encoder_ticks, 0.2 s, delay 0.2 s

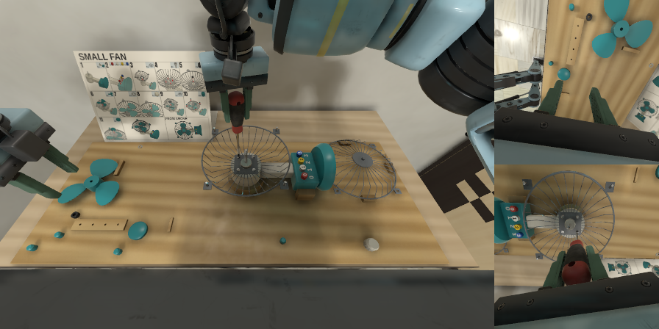R joints 134 6 -89 77 -77 95 57, 517 23 261, -1 1 -100, -26 97 1, 32. L joints 105 77 -57 130 100 -107 -37, 370 352 227, -1 0 -100, 100 -1 -1, 46. Torso joints 364. Base. Head 0 55. Camera 202 0 514, 58 0 -82, 0 -100 0
3570,2119,1035,2928,1177,3132,2694,32,3240,2923,1405,3527,3182,836,1629,46,364,0,0,2048,2049,2670

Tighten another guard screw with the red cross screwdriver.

3545,2118,1070,2927,1141,3161,2079,0,3238,2924,1404,3528,3180,838,1628,46,365,0,0,2048,2049,2670
